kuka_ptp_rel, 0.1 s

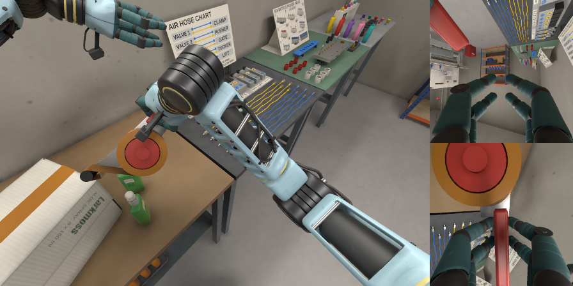R joints 53 -9 -45 105 22 -100 1, 485 129 355, 56 44 -70, 25 72 65, 15, tips 18 -16 131, 19 16 130, -19 16 131, -19 -15 130. L joints 99 51 -77 80 -48 57 48, 609 135 484, 37 -83 -42, 91 41 0, 14, tips 18 15 131, 19 -16 131, -19 -15 131, -19 15 131. Torso joints 811. Base. Head 0 49. Camera 133 2 648, 66 0 -75, 0 -100 0

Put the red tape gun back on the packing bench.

R: PTP_REL {A1 -0.50, A2 0.21, A3 0.90, A4 -1.57, A5 0.81, A6 -0.22, A7 4.44}
R: GRIP(0.4)
L: PTP_REL {A1 -0.02, A2 0.05, A3 0.00, A4 0.08, A5 0.00, A6 -0.03, A7 0.00}
L: GRIP(14.2)
